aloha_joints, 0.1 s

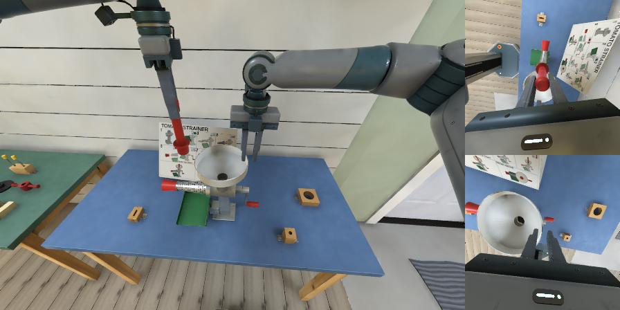R joints 110 19 -97 101 109 -84 -103, 552 -11 338, 0 3 -100, 6 -100 -3, 24. L joints 130 38 -102 100 -57 98 -11, 539 199 496, 0 0 -100, 95 30 0, 33. Torso joints 734. Base. Camera 142 8 689, 76 7 -64, 9 -100 0
[2.271, 0.655, -1.780, 1.748, -1.000, 1.704, -0.196, 0.25, 1.927, 0.330, -1.690, 1.770, 1.903, -1.473, -1.796, 0.19, 0.734, 0.000, 0.000, 0.000]

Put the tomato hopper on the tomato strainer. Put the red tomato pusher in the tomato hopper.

[2.313, 0.521, -1.847, 1.704, -0.942, 1.607, 0.279, 0.14, 1.969, 0.423, -1.675, 1.839, 1.935, -1.503, -1.814, 0.36, 0.735, 0.000, 0.000, 0.000]
